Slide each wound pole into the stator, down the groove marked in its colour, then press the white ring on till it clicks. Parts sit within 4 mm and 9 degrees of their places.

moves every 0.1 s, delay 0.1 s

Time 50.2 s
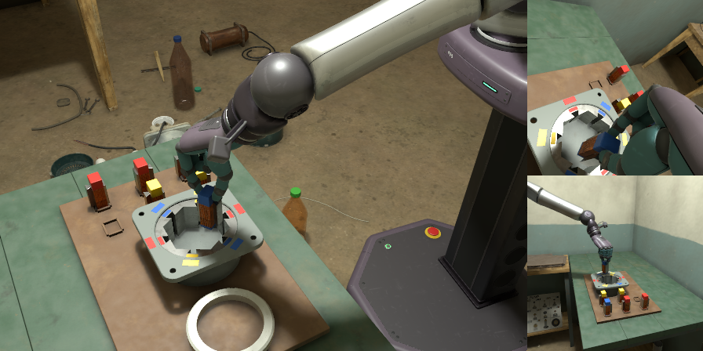C541 R477639401499600500413499550008t515529624i516558626m506545563r490543556l478542551e581552412

hold
hold
R499500502500501500500
R498502502500502501500
R498506503
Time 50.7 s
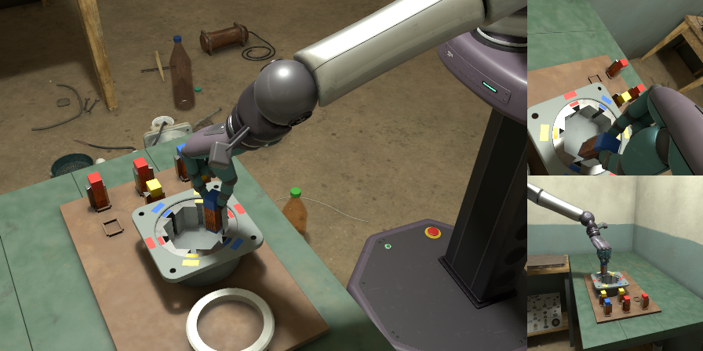C541 R477640401500600500415500553008t515529624i516558626m506545563r490543556l478542551e582553411

R499509502
R500512502
R501513501
R501514501
R501514501
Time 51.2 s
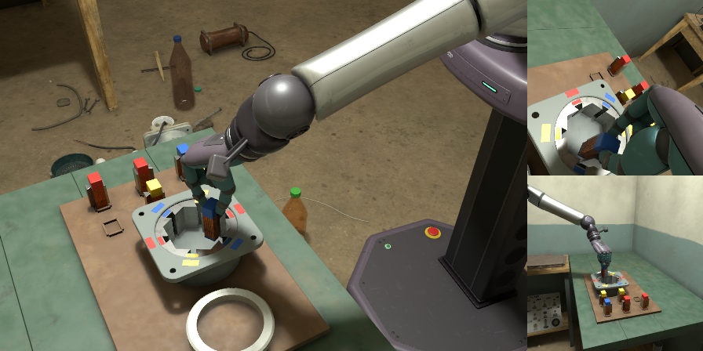C541 R477645401499600500416499554008t515529624i516558626m506545563r490543556l478542551e581556410

R501515501
R501517501
R501519501
R501518501
R501515502
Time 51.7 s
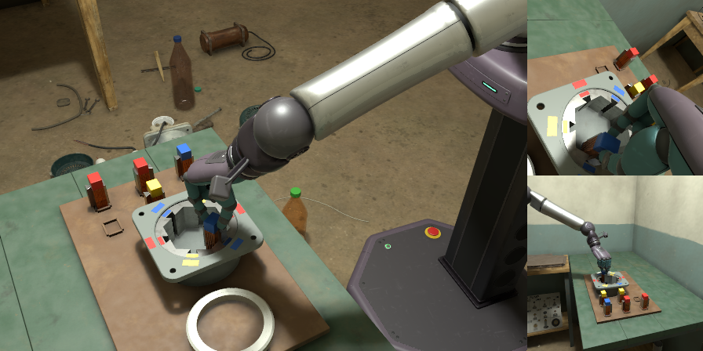C541 R477653401499600500416499554008t515529624i516558626m506545563r490543556l478542551e580560408

R501512502t504518494
R501507501
R501505501
Rt502517495
hold
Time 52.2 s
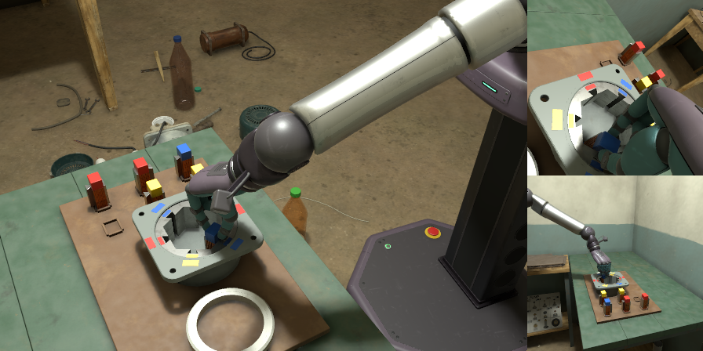C541 R477658401499600500416499554008t516529624i516558626m506545563r490543556l478542551e579564407

hold
Rt501509498i501491497
R500498502t500501500i500501500
R500494501t500498500i500502500
R500488503500499500500t500496500i500504500
R495480508500494500500t500490499i499513499m500500502r500499502l500499501
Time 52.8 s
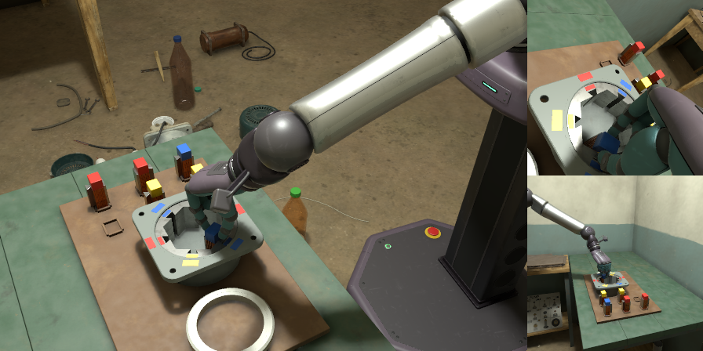C541 R477657401499600500416499554011t516527624i516560626m506545563r490543556l478542551e579564407

R489476516500488500500t499488499i499515499m500501504r500497503l501497503
R481481524500482500500t499494500i499510500m500500505r500498506l500499504
R476490530500479500500t499501500m500500506r500499504l500499503
R473498534500478500500m500499505r500500503l500500506
R472500535500477500500m500499505r500500502
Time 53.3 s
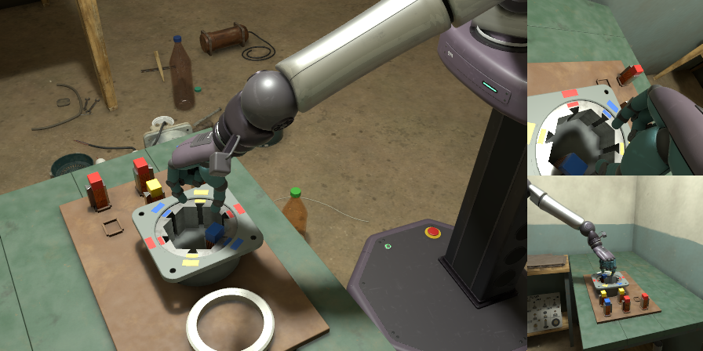C541 R470650409499600500406499533026t515518624i515574626m506545570r490540561l478540555e574554414

R473500536500477500500m500500502r500500502
R473499536500477500500m500500502r500500502
R473499536499477500500r500500502
R472499535499477500500r500500502
R471499535499477500500m500499501
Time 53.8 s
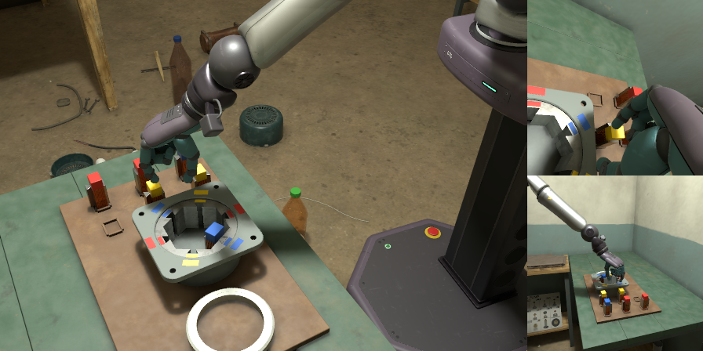C541 R457651425500600501400500498024t515520624i515574626m506544573r490540565l478540559e555544436

R472499535500477500500
R472499535500477500500
R473500534499478500500
R477505530499480500500
R482509523499483500500
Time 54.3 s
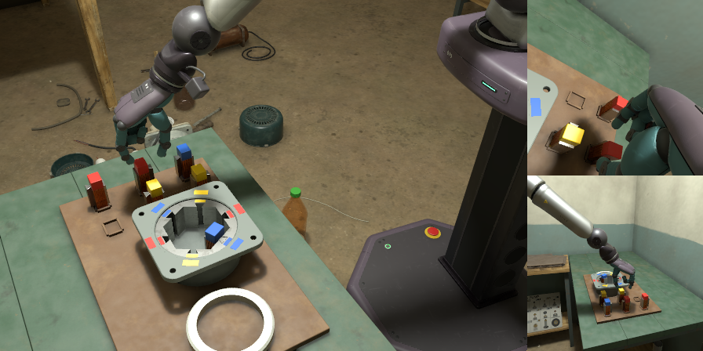C541 R445651440500600501407501464024t515520624i515574626m506543574r490540566l478540559e537544471

R490509514499489500500
hold
hold
hold
R502506499t500504501i500493500
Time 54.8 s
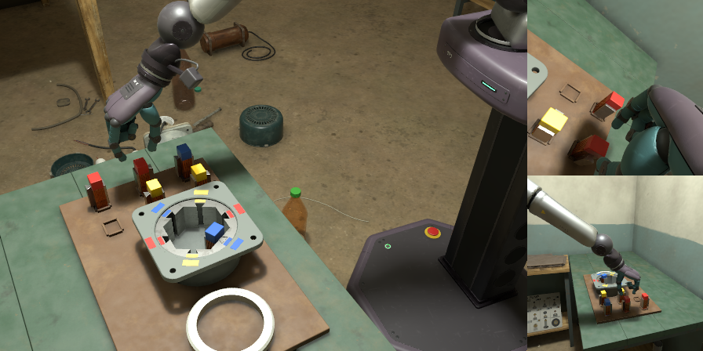C541 R441654444500600500412500452024t515520624i515574626m506543574r490540566l478540559e532552486

R502513500
R502516500t500504500i500493499
R501515500t500505500i500493500
R501510500500500501500t500505500i500494500
R501506500t500504500i501495500
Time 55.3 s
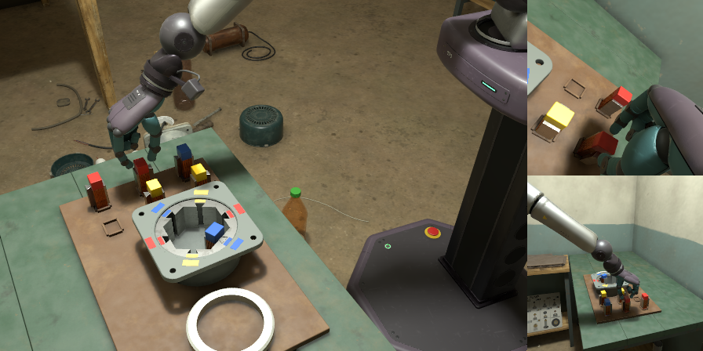C541 R441659444500600500412500453013t515526624i515565626m506543574r490540566l478540559e531555486

R501503500t500505500i501493500
Rt500505500i501494500
Rt500501500i500498500
Rt501507498i501492497m500500499
Rt501513496i502486495m500500497r500500497l501500498
Rt502518494i503482493
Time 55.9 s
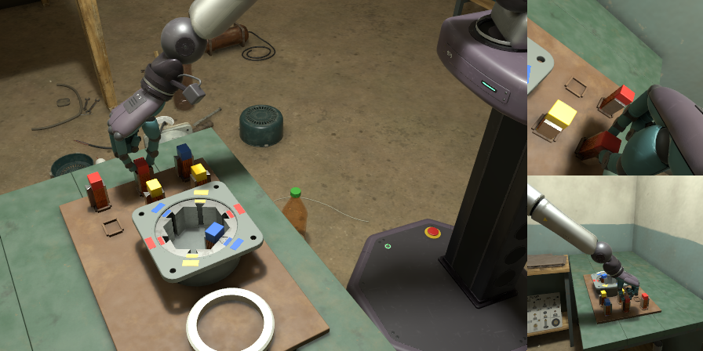C541 R441660444500600500412500453008t515529625i516560626m506543574r490540566l478540559e530556486

Rm500500497r500500497l501500497
Rt502518494i503482493m500500497r500500497
R501495500m500500497r500500497l500500498
R501489500m500500497r500500497l500500498
R500476501
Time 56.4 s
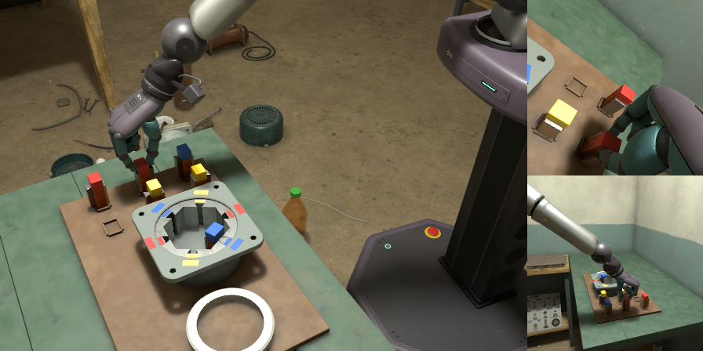C541 R441660444500600500412500453006t515530624i516559626m507544569r490540561l479540556e530556486

R501463500m500500497r500501497l500501498
R504450497
R510446492m500500497l500501498
R522455481
R534470469m500501498r499501499l500501498
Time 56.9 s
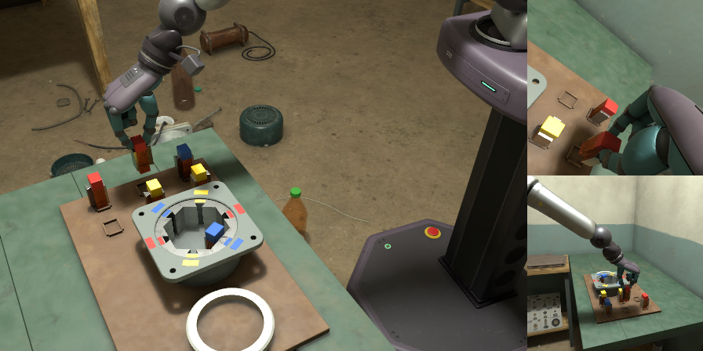C541 R442645443500600500412500453006t515530624i516559626m507544565r491541558l478541553e536546485

R543485460
R545493457
R546497457500499500500m500501499r500502499
R546499457
R546499458
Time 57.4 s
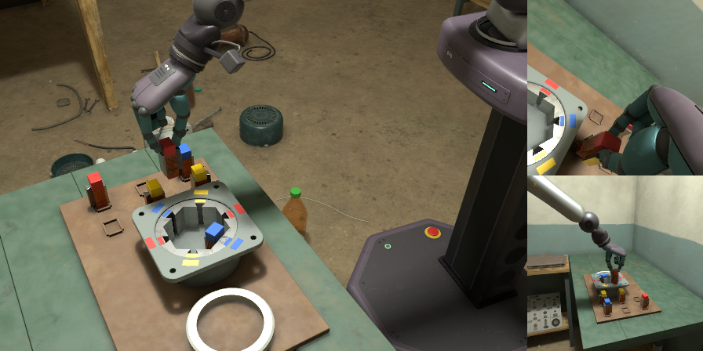C541 R459637426499600500412499452007t515530624i516559626m507545563r490542556l478542551e546532473

R544500460
R535504468
R525508479
R513507490
hold
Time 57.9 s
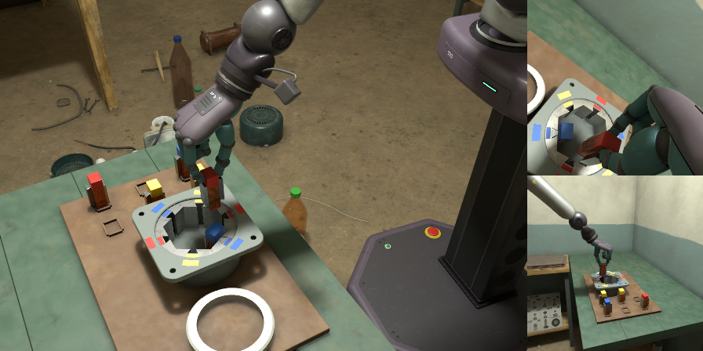C541 R476639410499600500412499452007t515530624i516559626m507546563r490543556l478542551e556527459

hold
hold
hold
hold
R499500500500501500500
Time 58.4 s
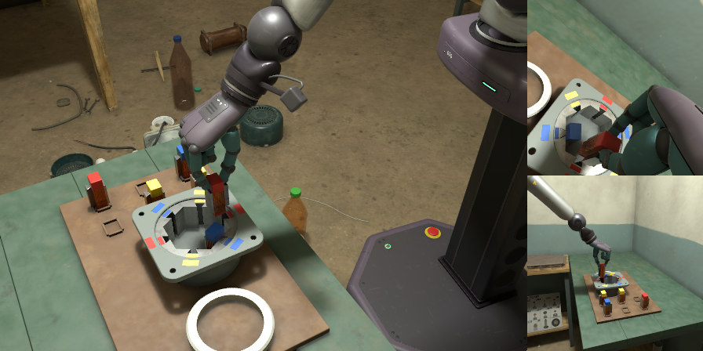C541 R478640409500600500412500452007t515530624i516559626m507546563r490543556l478542551e557527457

R499501500500502501500
R499505500
R500509500
R500512501
R500513501
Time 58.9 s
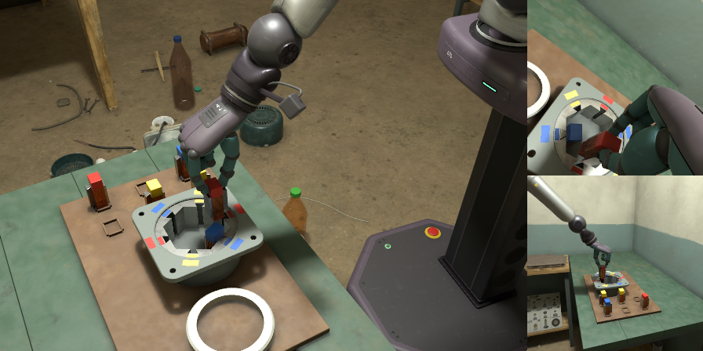C541 R477642409499600500412499453007t515530624i516559626m507546563r490543556l478542551e557529455

R501513502
R501514502
R501516502
R501518501
R502519501
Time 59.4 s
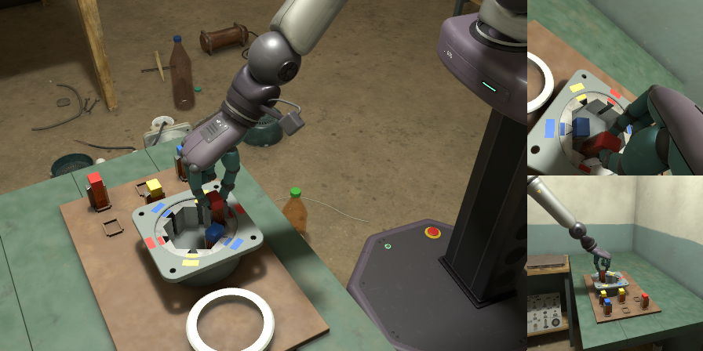C541 R477649409499600500412499453007t515530624i516559626m507546563r490543556l478542551e554532453

R502518501
R501515501
R501512501
R500507501
R501504501
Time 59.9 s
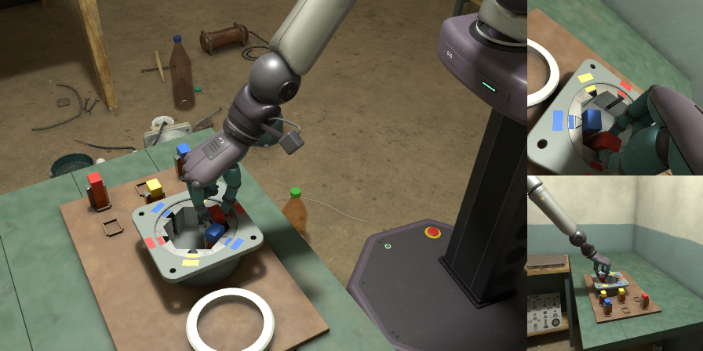C541 R477657409499600500412499453007t515530624i516559626m507546563r490543556l478542551e550537451

R500501501
hold
hold
Rt501509498i502491497
R501498501t500500501i500499500
R501494501t500498500i500502500
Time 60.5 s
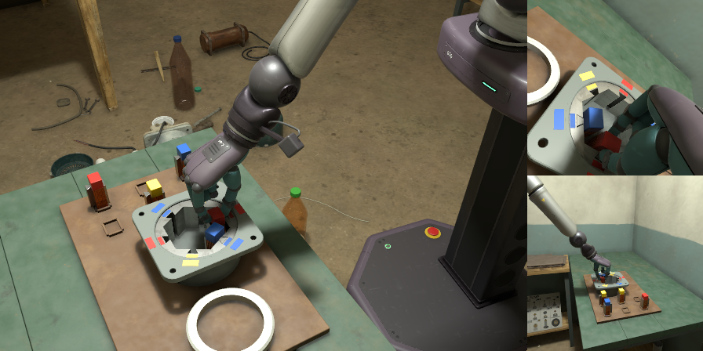C541 R477658409499600500412499453008t515530624i516560626m507546563r490543556l478542551e550538451

R501488503t500496500i499504500
R498480511t500491499i499512499m500500502r500499502l500499501
R494476523t500490499i499514499m500498507r500497503l501497503
R488482540t500495500i500510500m500499504r500498506l500499504
R484491552500499499500i500503500m499499507r500499504l500499503
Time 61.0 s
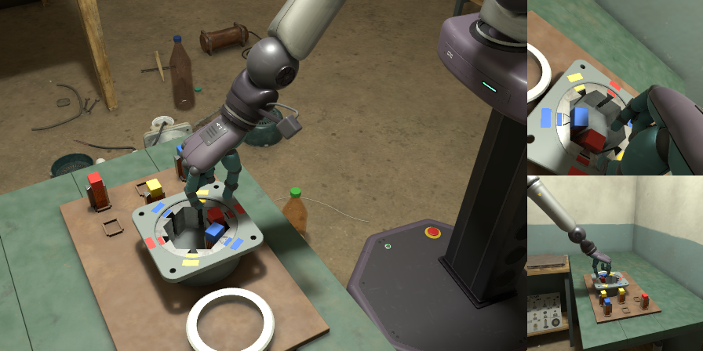C541 R476651413499600500412499453024t515520624i515573625m507544567r490541558l478540553e551534455

R482499560m499500505l500501504
R483502559m500500505r500500502l501499504
R487507547m500500502r500500502l501499504
R491510532m500500502r500500502
R495509517500499500500r500500502
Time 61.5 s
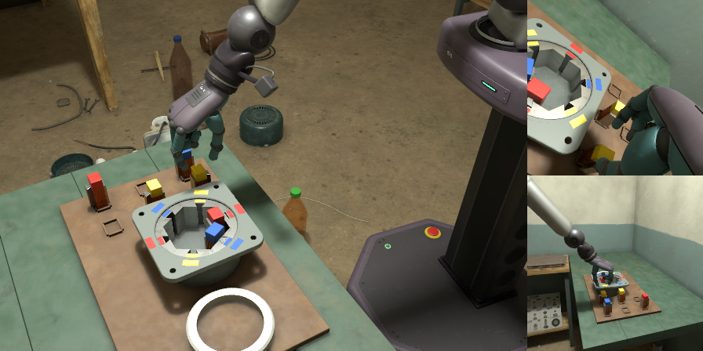C541 R469652437500600500412500453024t515520624i515574625m506544573r490540563l479539559e545534478

Rr500500502
Rr500500502
hold
hold
R501506500t500505500i500495500
R501512500
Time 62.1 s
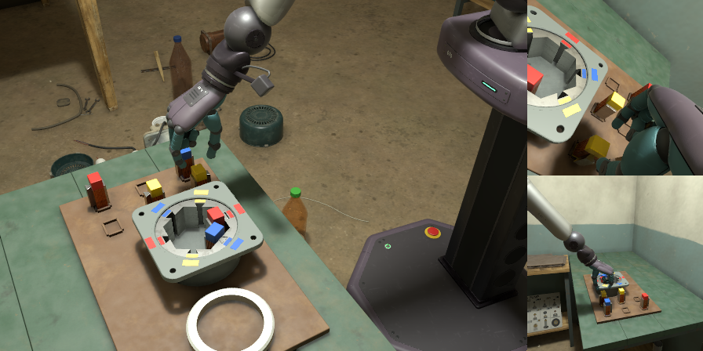C541 R468654440500600500412500452024t515520625i515574625m506544574r490540566l479539560e542536483

R501516500t500505500i500495500
R501515500t500505500i500495500
R501510501t500504500i500495500
R501507501t500504500i500495500
Rt500505500i500495500
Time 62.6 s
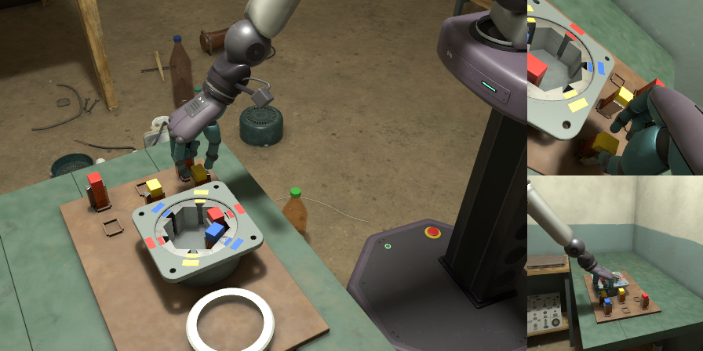C541 R468660439500600500412500452013t515527625i515567625m506544574r490540566l479539560e540539482

Ri500495500
Rt500499500i500495500
Rt500503499i500497499
Rt501511497i501491497m500500498r500500498l500501499
Rt501518495i502487495m500500497r500500497l501500497
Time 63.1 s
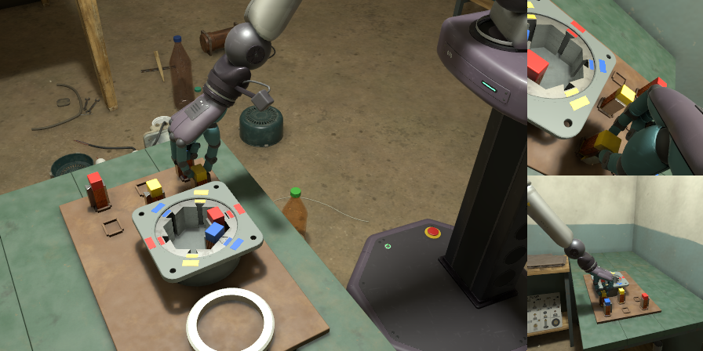C541 R468661439500600500412500452009t515529625i515562626m506544574r490540566l479539560e539540482

Rt502519494i503485494m500500497l501500497
Ri503484494m500500497r500500497l501500497
R501495500m500500497r500500497l501500497
R501490500m500500497
R501481500499495500500m500500497r500500497l500500498
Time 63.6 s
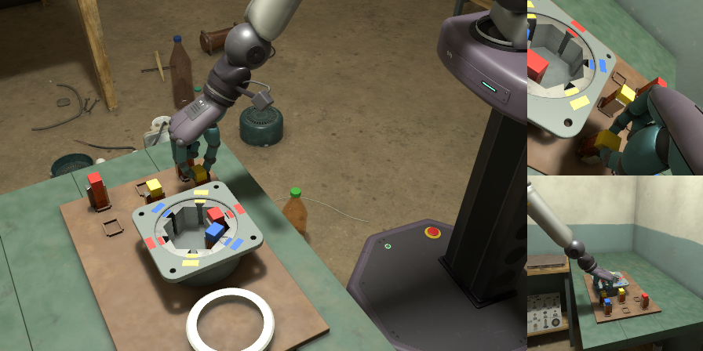C541 R468661440500600500412500452006t515532624i516561625m506544570r490540562l479539556e539540482

R501474501500489499500
R500468501500483500500m500500497r500501497l500501498
R500466501500480500500
R501466498499478500500m500500497l500501498
R501467495499478500500m500500497r499501499l500501499
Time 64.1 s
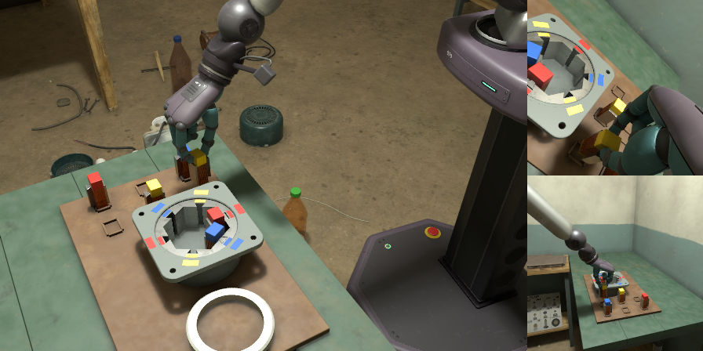C541 R468650439500600501422500437006t515532624i516561625m506544566r491541558l479540553e542538495

R501470489499477500500
R502475482500477500500
R503483476500477500500m500501499r500501499l500501499
R503489471500478500500
R503495469499478500500
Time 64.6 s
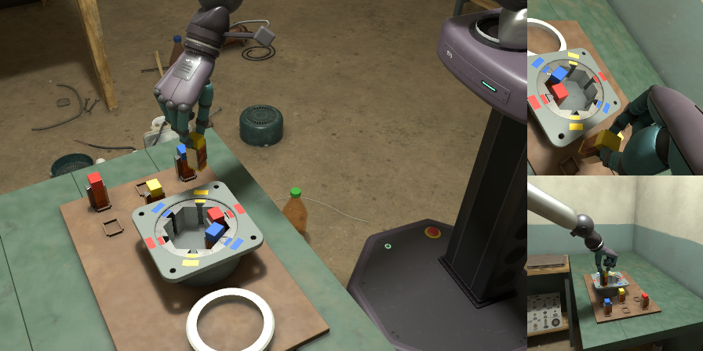C541 R468638434500600500449500414006t515532624i516561625m506544563r490542557l478541551e540544508

R504497468499478500500
R504499468499478500500
R504500469500478500500
R504505473500479500500
R503508479500482500500
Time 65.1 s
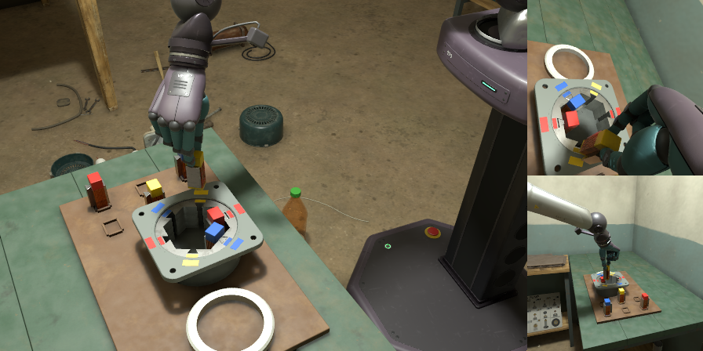C541 R469637419500600500481500402006t515532624i516561625m506545562r490542556l478542551e533555504

R502507488500488500500
hold
hold
hold
R501499500
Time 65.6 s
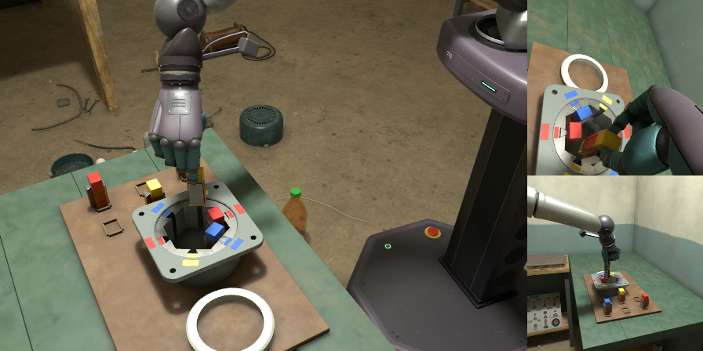C541 R470640414500600500498500400006t515532624i516561625m506545562r490542556l478542551e529562499

R501499500
hold
R501499500499502500500
R501500500499504500500
R500503500499504500500
R500507500
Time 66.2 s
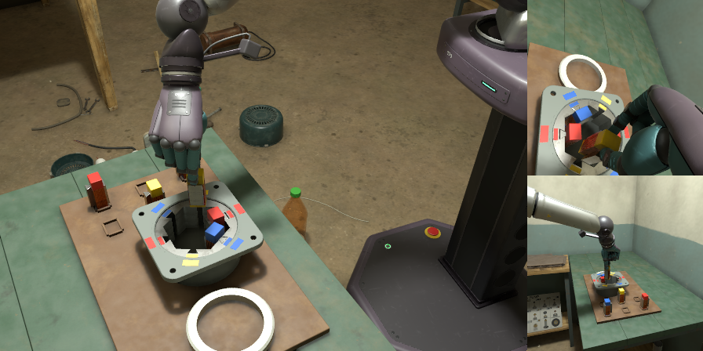C541 R470640413500600499495499400006t515532624i516561625m506545562r490542556l478542551e529562499

R501510500t503517494r500501500
R501513500
R501514501
R501514501
R501514501
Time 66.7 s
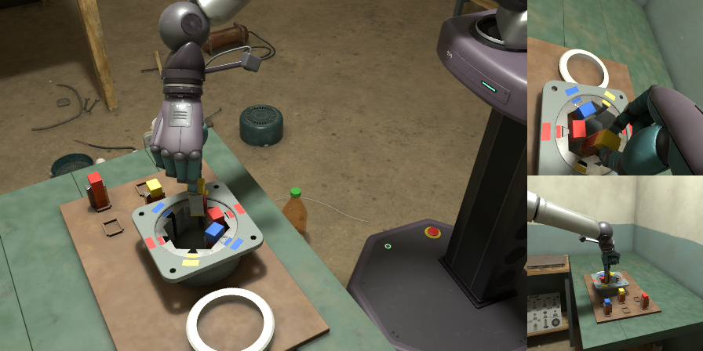C541 R470646413500600499494499400006t516532624i516561625m506545562r490543556l478542551e528564499

R501516501
R501519501
R501519501500501501500
R501517501
R501513501
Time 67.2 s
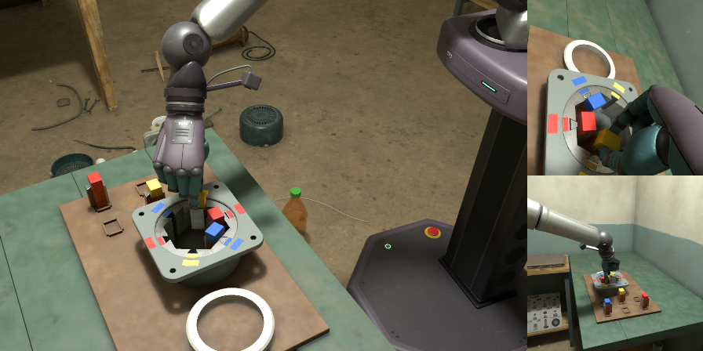C541 R470654414500600499493499400006t516532624i516561625m506545562r490543556l478542551e527569499

R501510501500500500500
R501506500
R501503500
hold
R501499501
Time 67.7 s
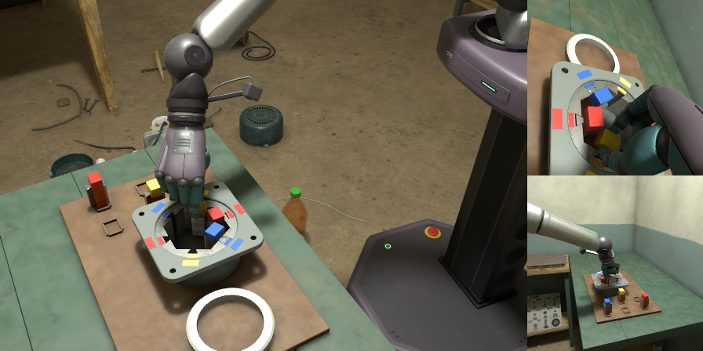C541 R470658414500600499493499400006t516532624i516561625m506545562r490543556l478542551e526571499

hold
hold
Rt501509498i501492498
R501497500t499500500i500499500
R501494500t500498500i500502500
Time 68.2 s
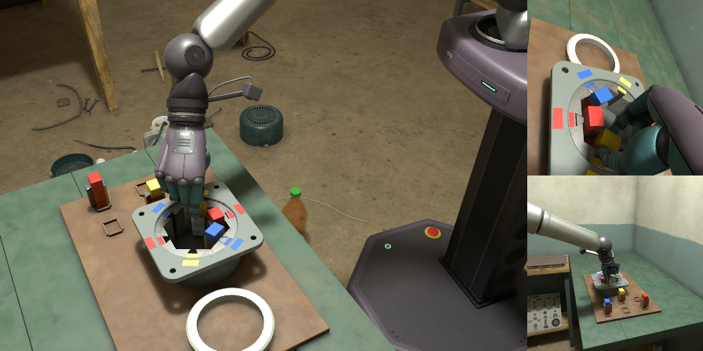C541 R470658414500600499493499400007t516531624i516562625m506545562r490543556l478542551e526571499

R501489501t500496500i500504500
R500481505500505500500t500490500i500510500m500500502r500499502l500499501
R499477511500511500500t500490500i499510500m500499506r500500504l501497503
R496481519500517500500t500493500r500499504l501498505
R494489527500519500500m500500506r500498506
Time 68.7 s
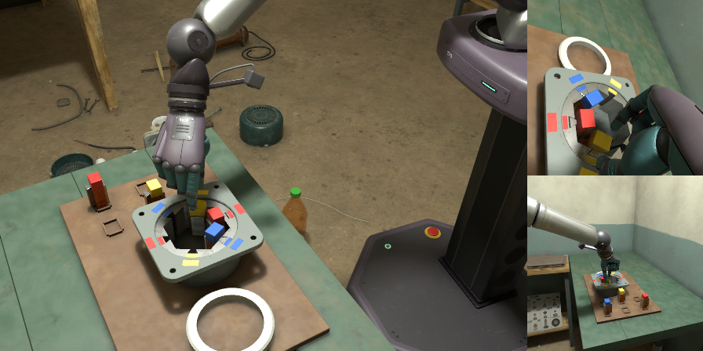C541 R469652416499600499485499401022t515521624i515572625m506544566r490542559l479540553e528566500

R493496532500521499500m500500506r500498505l500500502
R493498533500521499500r500499504l500500503
R493499533500522500500m500499503
R493500533500522500500r500500502l500500503
R493500534500522500500m500500501
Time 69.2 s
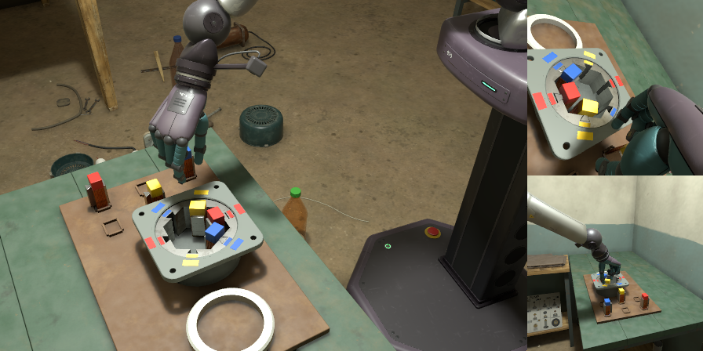C541 R466650430500600499454499411024t515519624i515574625m506544573r490540565l479539558e533556506

R493500533501521500500
R492500533501521500500
R492500533501521500500
R493501533500522500500
R493502532500521500500
